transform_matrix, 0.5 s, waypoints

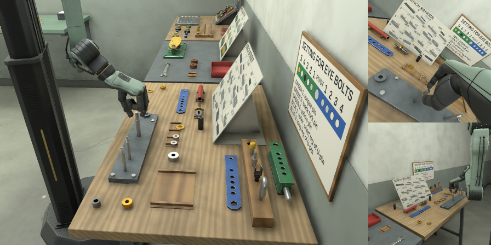R 264 -353 120, 6 -1 -100, 94 -32 6, 10, tips 20 35 149, 21 77 150, 8 52 90, -13 48 79. Base. Camera 210 -1308 626, 20 84 -50, 97 -24 -1
matrix: 0.324 0.944 0.060 0.264 0.946 -0.324 -0.013 -0.353 0.008 0.061 -0.998 0.120; gripper: 0.010; thumb: 0.020 0.035 0.149; index: 0.021 0.077 0.150; middle: 0.008 0.052 0.090; ring: -0.013 0.048 0.079
base: 0.000 0.000 0.000

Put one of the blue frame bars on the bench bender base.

matrix: 0.324 0.944 0.060 0.264 0.946 -0.324 -0.012 -0.354 0.008 0.061 -0.998 0.147; gripper: 0.011; index: 0.020 0.077 0.150; middle: 0.007 0.052 0.089; ring: -0.013 0.048 0.080
